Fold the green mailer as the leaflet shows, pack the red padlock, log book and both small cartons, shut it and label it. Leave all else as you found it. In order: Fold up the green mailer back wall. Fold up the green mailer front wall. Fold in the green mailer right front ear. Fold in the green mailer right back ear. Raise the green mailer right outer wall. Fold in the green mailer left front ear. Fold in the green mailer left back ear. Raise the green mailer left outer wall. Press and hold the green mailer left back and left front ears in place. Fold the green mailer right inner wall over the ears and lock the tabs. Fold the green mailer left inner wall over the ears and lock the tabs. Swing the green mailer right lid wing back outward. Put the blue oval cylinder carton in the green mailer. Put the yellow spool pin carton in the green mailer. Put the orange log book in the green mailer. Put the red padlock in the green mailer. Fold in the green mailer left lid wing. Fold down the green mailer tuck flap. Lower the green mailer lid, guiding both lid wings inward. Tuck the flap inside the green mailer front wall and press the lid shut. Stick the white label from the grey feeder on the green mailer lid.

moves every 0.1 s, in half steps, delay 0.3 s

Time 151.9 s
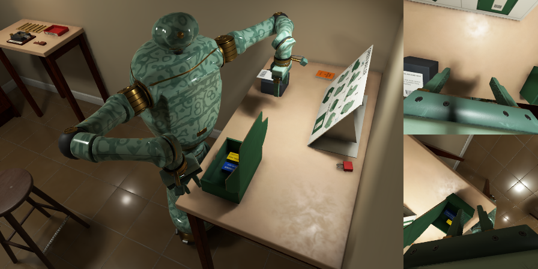C544 R467694394522597512410525464030e385646407 L562708531499600499449499414092e563666605

L581510580501502498500
L583510580e470514529
L580508582e478516519
L580510582e484512513
L581512580503502499500e493508506
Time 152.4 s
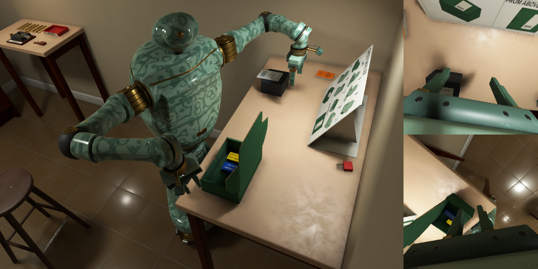C544 R467694394522597512410525464030e385646407 L583710551499600499449499414092e552670617

L581516580e500506500
L581520580e505506498
Re498502499 L579524579e509506493
L577528578e514504486
L577534578503502497500e520500482
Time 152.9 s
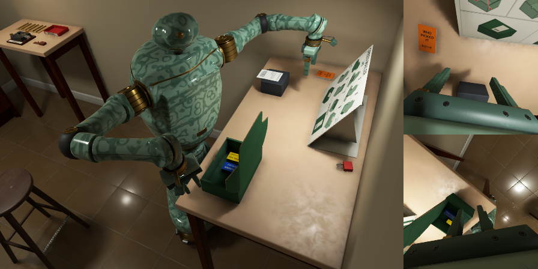C544 R467694394522597512410525464030e385647407 L602713569499600499448498415092e550672618

L578540576
L577542574501502498500
L567538566
L539522543
hold
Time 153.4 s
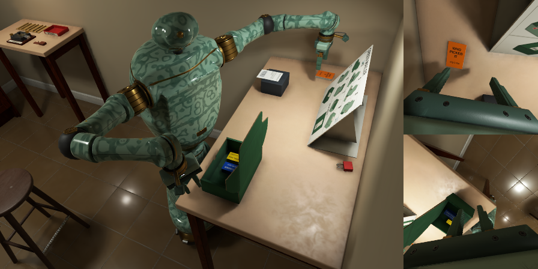C544 R467694394522597512410525464030e385647407 L624722590499600499447499415092e557671612

hold
L499500502503500499500
L501512503503500499497
L502540501
L503564499500500500497
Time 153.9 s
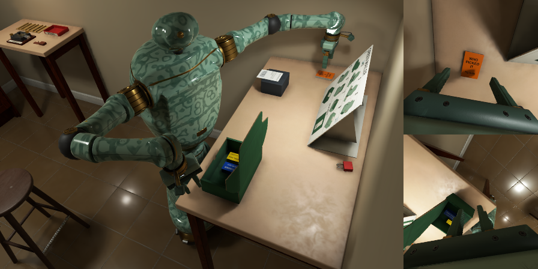C544 R467694394522597512410525464030e385647407 L631725597500600499446499416092e559670609

L503570499
L503562499500500500497
L503548499
L500534500
L500518500
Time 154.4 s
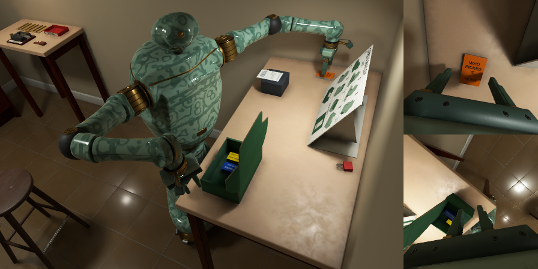C544 R467694394522597512410525464030e385647407 L631737597500600500446500416085e561670608

hold
hold
L497498501500498500497
hold
L499498502500500500497
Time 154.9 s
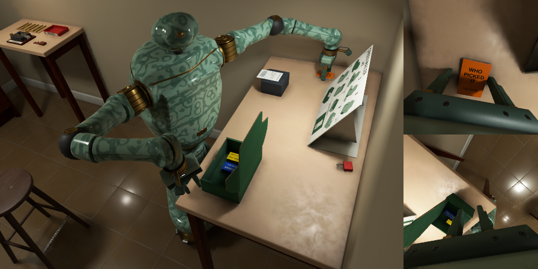C544 R467694394522597512410525464030e385647407 L632745597500600500446500416082e562670606

L500498500
L500500500500500500497
hold
L500500500500500500497
L500498500
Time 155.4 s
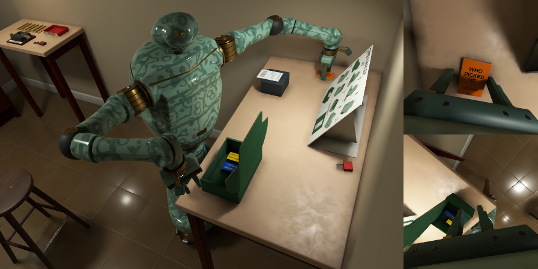C544 R467694394522597512410525464030e385647407 L632744597500600500447500415076e562670606

L500498500498500499497
hold
L497500501500500500497
hold
L500498500500500500497
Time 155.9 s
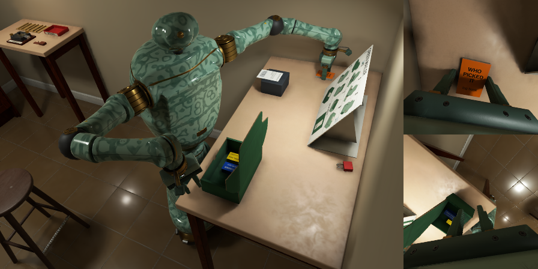C544 R467694394522597512410525464030e385647407 L632744597500600500447500415067e562670606

L500498500
L500498500500500500497
hold
L500500500500500500497
hold
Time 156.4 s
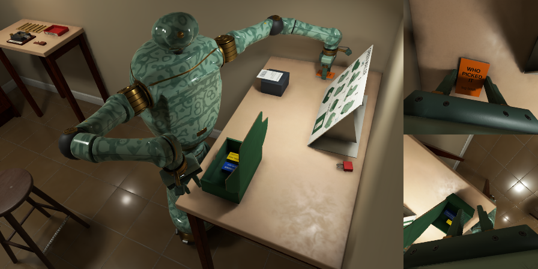C544 R467694394522597512410525464030e385647407 L632744597500600500447500415058e562670606

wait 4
L499472502
L499442502
L497412501
L496396499
L488392493e488500510
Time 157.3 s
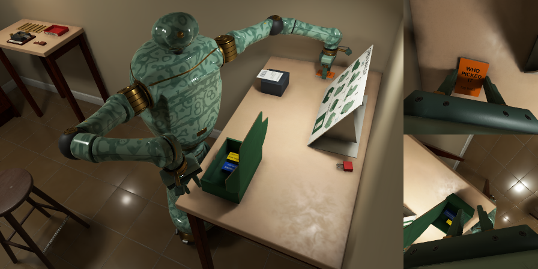C544 R467694394522597512410525464030e385647407 L632743597500600500447500415057e562670606

L477398483502498501500e490504509
L457416462
L440434443
L427454434500498500500
L422466428
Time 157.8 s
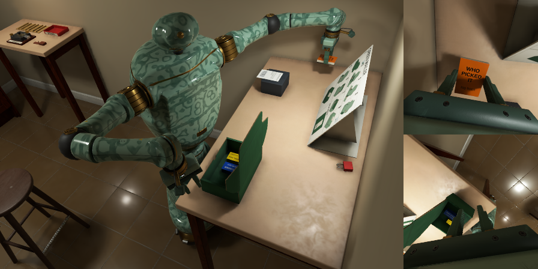C544 R467694394522597512410525464030e385647407 L629715594500600500448500415057e558670611

L419476425e482504514
L418480422e490502509
L418486422499498504500e496500505
L416492421
L416496421
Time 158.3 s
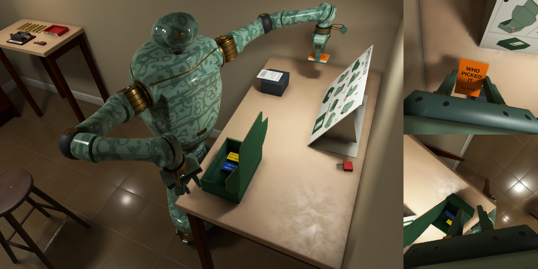C544 R467694394522597512410525464030e385647407 L612706578501600500449501414057e553671616

L417498420499500502500
L417500420499498502500
L416502421
L416502421
L416500421
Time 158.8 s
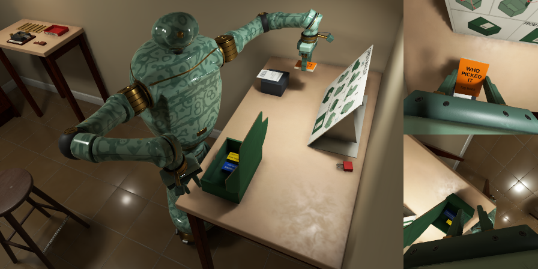C544 R467694394522597512410525464030e385647407 L589704556501600500450501414057e553669616

L416500421
L417500420499498502500
L415500419
Re499500502 L415502421e553480417
L415502421499500504500e552474408
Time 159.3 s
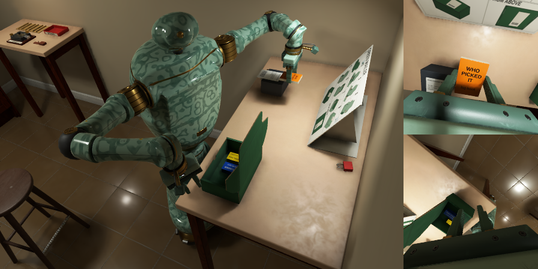C544 R467694394522597512410525464030e385647407 L568704537501600500450501413057e563665605

L416504421499498504500
L416510423
L416514423
L416518423
L418524424
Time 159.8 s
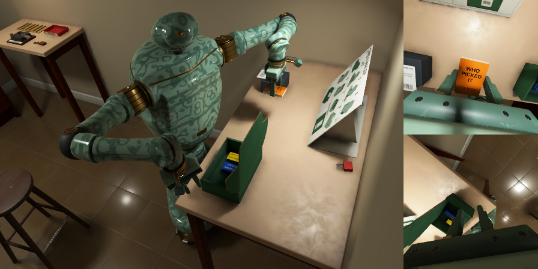C544 R467694394522597512410525464030e385647407 L547704516501600501452501412057e576659579

L420528423497498503500
L423530422
L427526415499498502500
L433522411e468512375
L440516405
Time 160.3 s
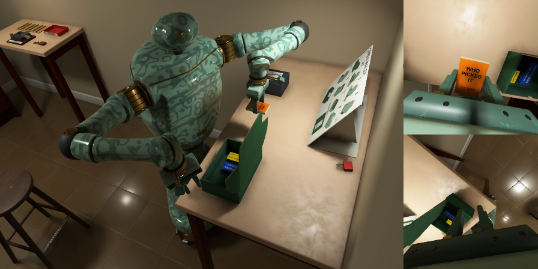C544 R467694394522597512410525464030e385647407 L529709499501600500452501412057e578656552

L445514402
L450510400
L451508398e449516414
L453508397499498504500e441518418
L453510397e437520423
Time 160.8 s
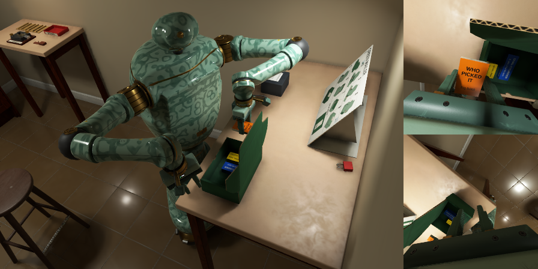C544 R467694394522597512410525464030e385647407 L512715473501600501453501412057e566657516

L453510397e431518427
L453510399e425520431
L453508397e418518435
L457508405e417518443
L471506440
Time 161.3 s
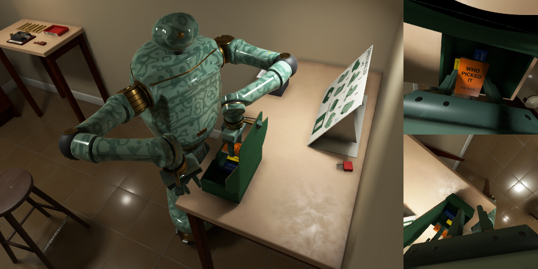C544 R467694394522597512410525464030e385647407 L502717449500600501454501411057e553661500

L487502478
hold
hold
L501528498
L504558495
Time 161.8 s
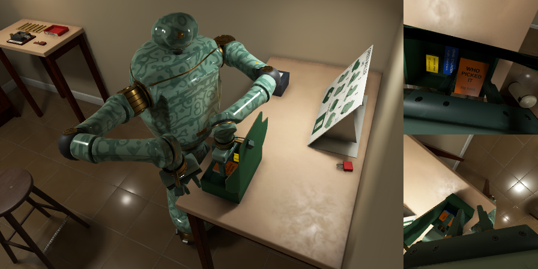C544 R466694394522597512410525464030e385647407 L494719431500600500454500411057e537664488

L503574497
L502574501
L499570502
L500562500
L500546500
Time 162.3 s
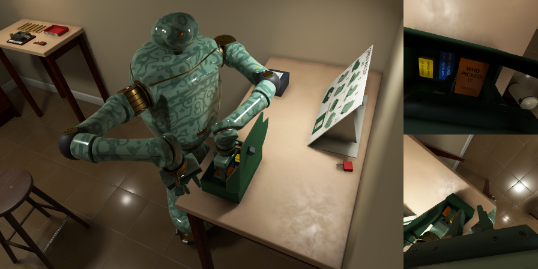C544 R467694394522597512410525464030e385647407 L494729430500600500454500411057e537670488

L500530500
L500514500
hold
L499498502
hold
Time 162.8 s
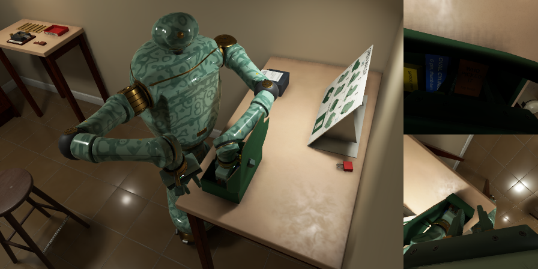C544 R467694394522597512410525464030e385647407 L494743430500600500454500411057e536679489

L499498502500498500509
hold
L500498500500500500500
hold
L500492500
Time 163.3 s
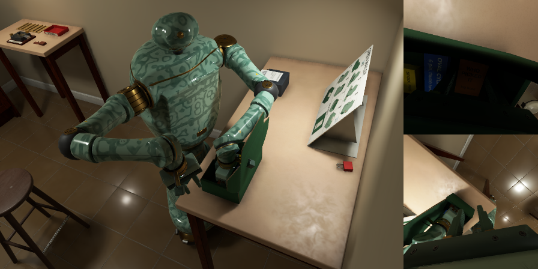C544 R467694394522597512410525464030e385647407 L494744430500600500454500411066e536680489

L499462502
L499426502
L499406502
L502404505500500500497
L510414523499500497500
L524430543498500495500e540452526
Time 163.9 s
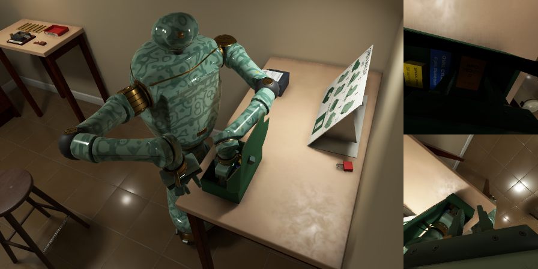C544 R467694394522597512410525464030e385647407 L494736430500600500454500411066e537675489

L539456566497500492500e559466542
L550478583495500490500e571476555
L555492593496500488500
L555494593496500488500
L553494593495500490500
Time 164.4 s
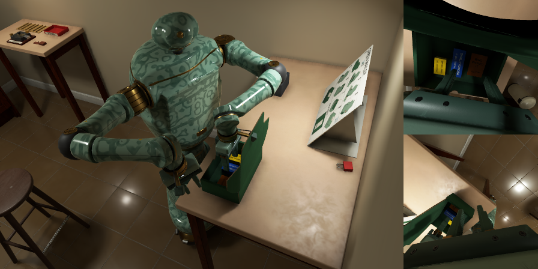C544 R467694394522597512410525464030e385647407 L500716440504600497454499411063e549660497

L553494593495500490500
L555494593495498490500e551486575
L555494593496498488500
L555494593496500488500
L558494590496500488500
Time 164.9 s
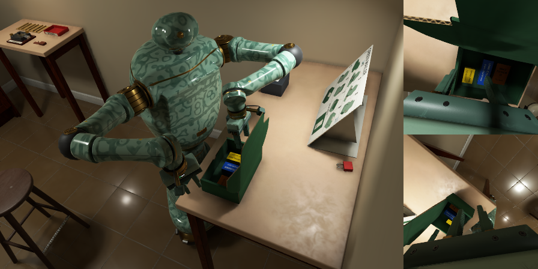C544 R467694394522597512410525464030e385647407 L513714461513599492454498411063e562655511

L571492572
L585490551500498496500e535518605
L597492526
L603494505
L604498486
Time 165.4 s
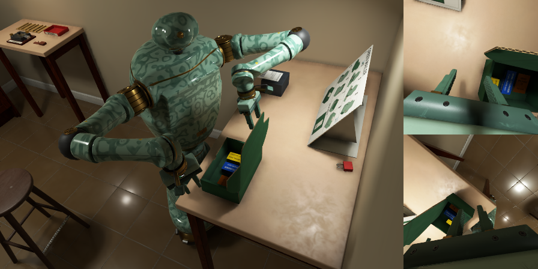C544 R466694394522597512410525464030e385647407 L530712484521597487454498411063e576653540

L600500472
L595506457501498498500
L589512446501496496500
L582518437503496497500
L576522430504496495500
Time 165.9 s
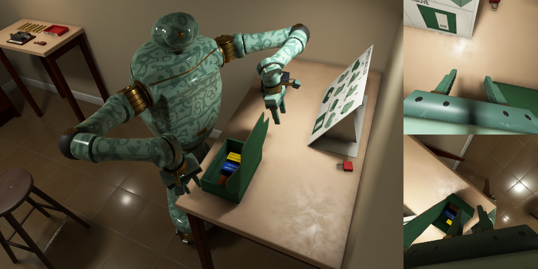C544 R467694394522597512410525464030e385647407 L556711482521597488455499411063e578660552

L570526428507494494500
L565528429507490492500
L558528436508490490500
L550526446508490490500
L546526451508490490500
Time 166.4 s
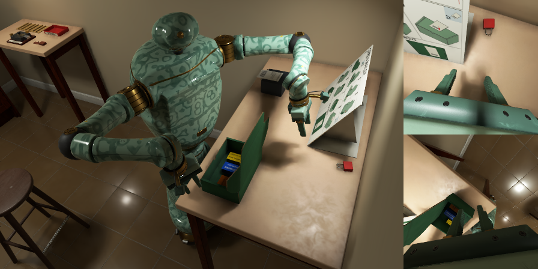C544 R467694394522597512410525464030e385647407 L574716467524597492458503409063e577663542

L547526454508488490500
L549528456505488491500
L551530461503486493500
L553530467495484492500
L556530472488484493500
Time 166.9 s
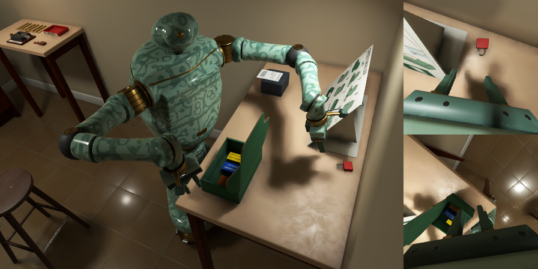C544 R467694394522597512410525464030e385647407 L588722453532595503468514406063e571667524

L555526478477486493500
L551522485472486496500
L533514493480492497500
hold
L501500498498500499500
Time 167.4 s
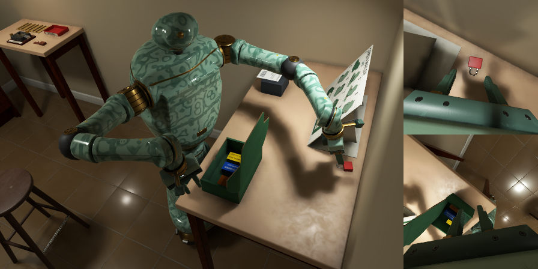C544 R467694394522597512410525464030e385647407 L604730444537593500483506402063e566673516

hold
hold
hold
hold
L497500501
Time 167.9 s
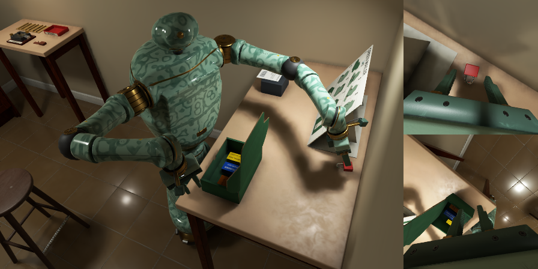C544 R467694394522597512410525464030e385647407 L606731444537593495485500401063e567674516

hold
L497500501
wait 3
L503518499500504500497
L506538496500506500500
L510546495500506500500
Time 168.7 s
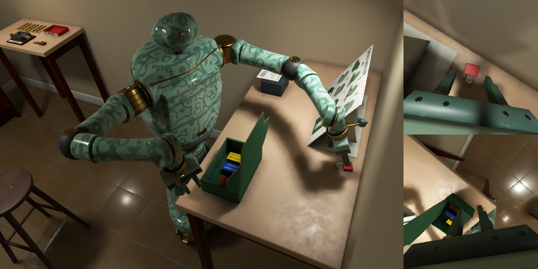C544 R467694394522597512410525464030e385647407 L606732444537593495485500401063e567674516

L512540496
L511532498
L509524499
L504512500
hold
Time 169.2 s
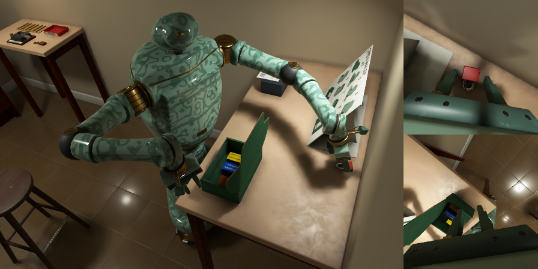C544 R467694394522597512410525464030e385647407 L609742443537593494481501402060e564679514

hold
L499498502498500499497
hold
L500500500500500500497
hold
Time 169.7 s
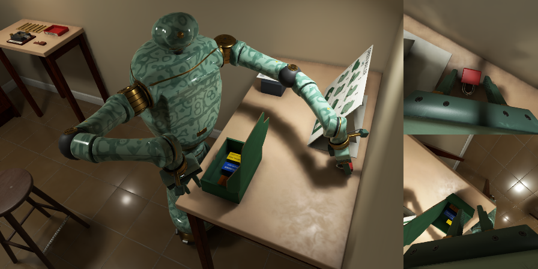C544 R467694394522597512410525464030e385647407 L609743442537593493481500402057e564680514

L500498500500500500497
hold
L499498502500500500497
hold
L500498500500500500497
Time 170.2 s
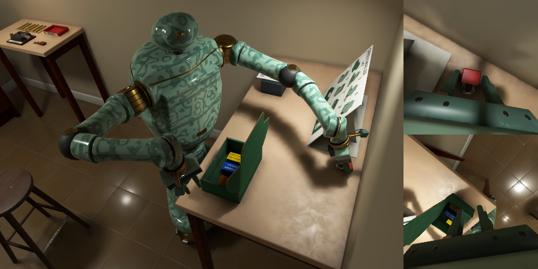C544 R467694394522597512410525464030e385647407 L609743442537593493481500402051e564680513

L500498500
L499498502500500500497
hold
L499500502500500500497
hold
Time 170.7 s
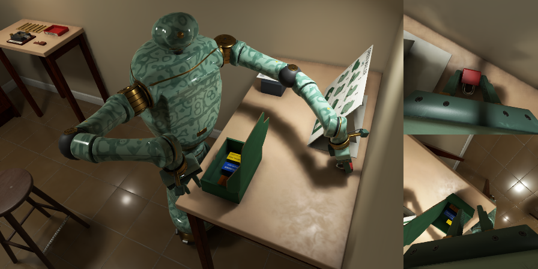C544 R467694394522597512410525464030e385647407 L609743442537593493481500402042e564680513

L500500500500500500497
hold
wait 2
L490476503
L481454504
L474440505502500501500
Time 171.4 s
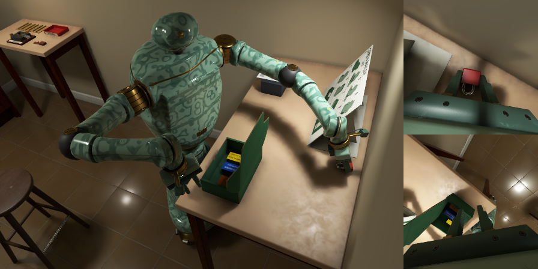C544 R467694394522597512410525464030e385647407 L609743442537593493481500402040e564680513

L469442508506502500500
L460452510515508499500
L450462513523512500500
L445468520523514502500
L445470526516514504500
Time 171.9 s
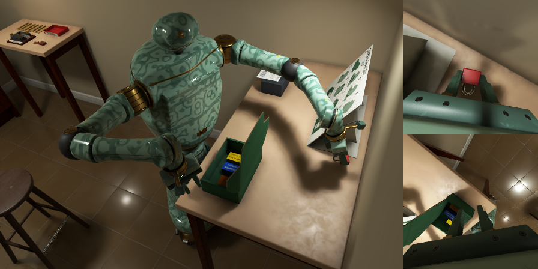C544 R467694394522597512410525464030e385647407 L604732444537593495480503402040e567676516

L449472532509514505500
L452472535502514507500
L453472540495512509500
L451470546492512510500
L447470555492512510500
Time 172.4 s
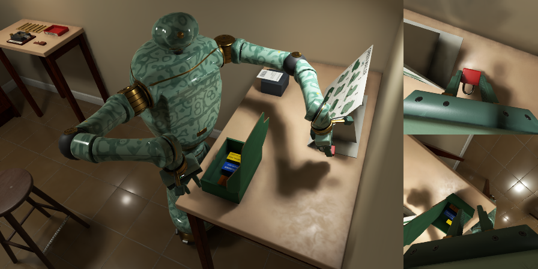C544 R467694394522597512410525464030e385647407 L590725450535594504468516407040e569671519

L444470562490510509500
L441470565490508509500
L441472565491508507500
L439476565493510506500
L435478563496510505500
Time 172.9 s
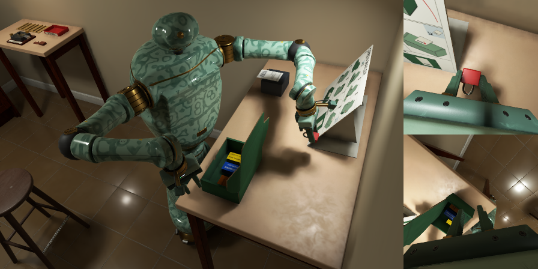C544 R467694394522597512410525464030e385647407 L576717465527596492457504410040e577666540

L431480559499510504500
L428484556499512502500
L422488548499512502500
L417494539502512501500
L412498529502510501500
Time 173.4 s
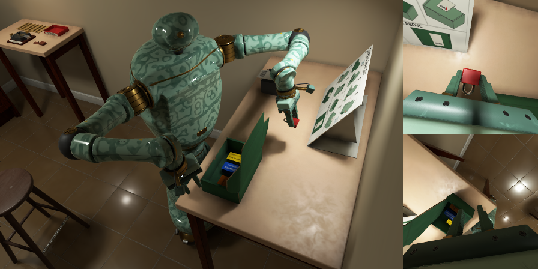C544 R467694394522597512410525464030e385647407 L561712479522596486450499413040e579663551

L408502517502510501500
L406508505500510500500
L408514493501512498500
L415516476499508497500
L426516459499502497500
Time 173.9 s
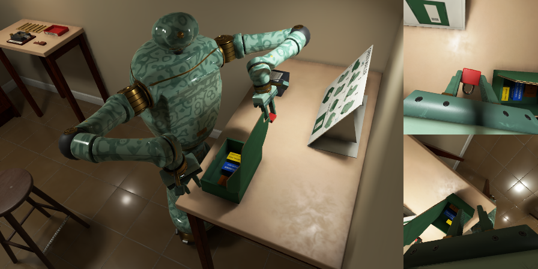C544 R467694394522597512410525464030e385647407 L539711486521596484442499419040e578658549

L447514437497494497500e460496402
L468510422496488494500e459500412
L481508414496484494500e457504422
L486508411494482493500
L487506410494482493500
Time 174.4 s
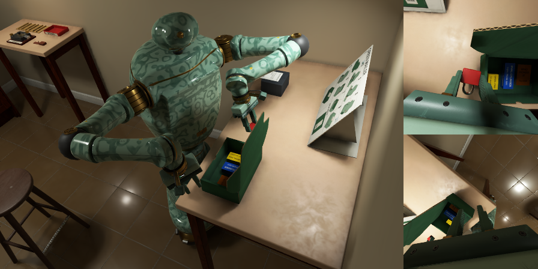C544 R467694394522597512410525464030e385647407 L521715476525595482441501420040e571654525

L489506417494484493500
L495502447495490496500
L499500480
L501498498497498501500
hold
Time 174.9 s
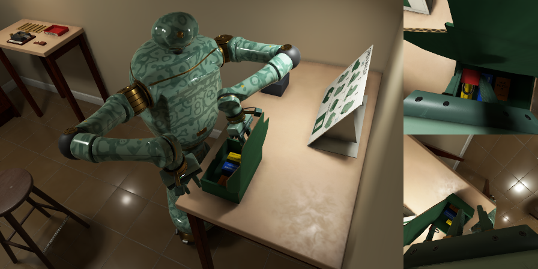C544 R467694394522597512410525464030e385647407 L517718454533593483453501412040e558654506

hold
hold
hold
L501496503
L502496501
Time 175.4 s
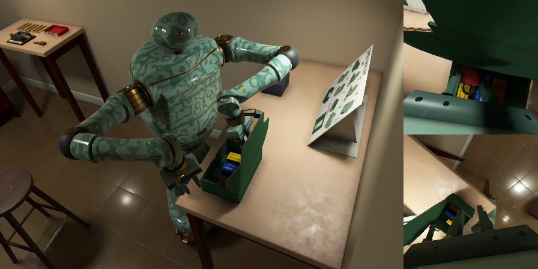C544 R467694394522597512410525464030e385647407 L517718453533593483454500411040e557655505

hold
hold
hold
L499528502
L500558500e501552492
L500574500
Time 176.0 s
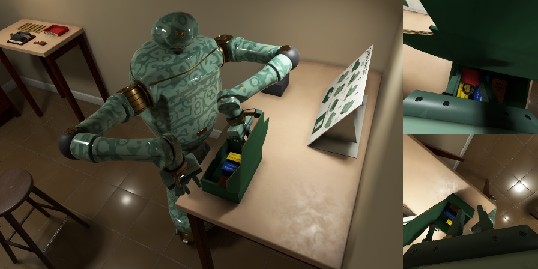C544 R467694394522597512410525464030e385647407 L518718453533593483454500411040e557654505

L500572500
L499568502
L499562502
L500546500
L500530500
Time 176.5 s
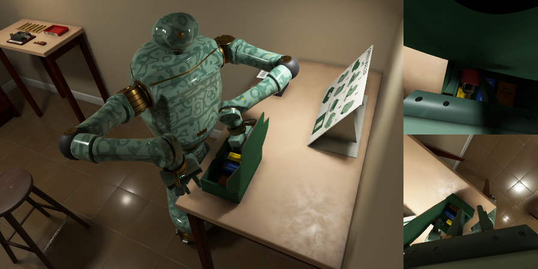C544 R467694394522597512410525464030e385647407 L518731453533593483454500411040e557665503

L499512502
hold
hold
hold
R491516540494496500510 L500500500500500500509
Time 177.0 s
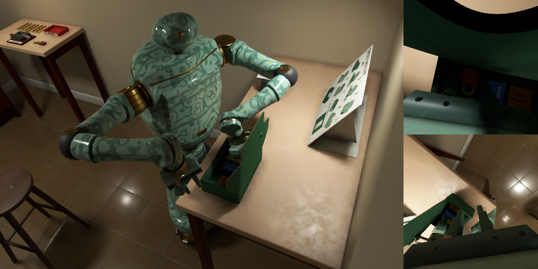C544 R467694394522597512410525464030e385647407 L518742453533593483454500411040e557673503

R483532579487490501500 L497494501
R478540598484488503500 L486464508
R478538598484488503500e476508506 L475432514
R477540596485488501500e483502506 L473418515
R479536590487488501500 L472416517502500501491
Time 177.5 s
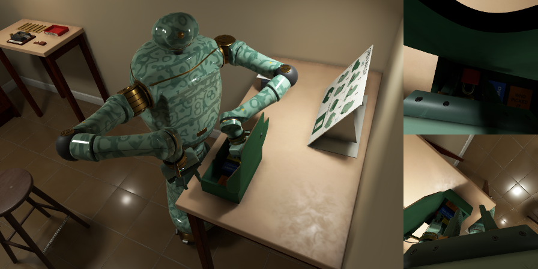C544 R465699404521598507412522458040e382648408 L517742453533593483454500411049e557673503

R486522559491492501500 L482418525501502503500e501438509
R495508524 L497424535500504504500e515448527
L530446552501508509500e551474564
L556468566501510513500e575500597
L570480576501512515500e580520618
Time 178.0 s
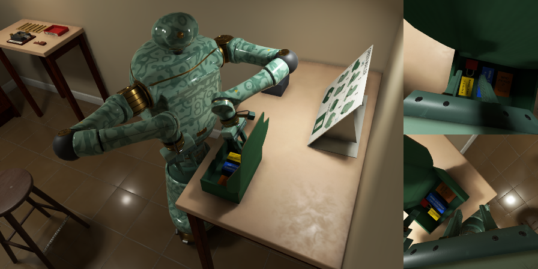C544 R460707424520598498415516449040e379649409 L512719459532593482453499412040e557654504

L573484579501512515500e572528632
L571484578503512516500e558530640
L571484578503512516500
L574484577503512516500
L573484579503512514500
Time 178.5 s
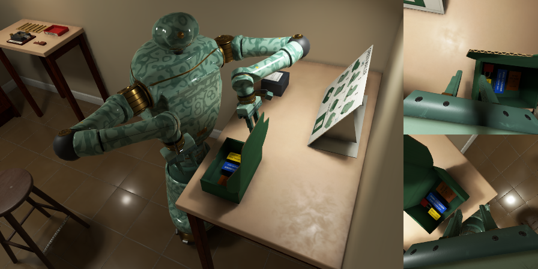C544 R460707424519598498416516449040e379649409 L526713476518596480445493417040e572657527

L571484578503514514500
L566484574501512513500
L544490549501506509500
L516498519500502504500
L502500501
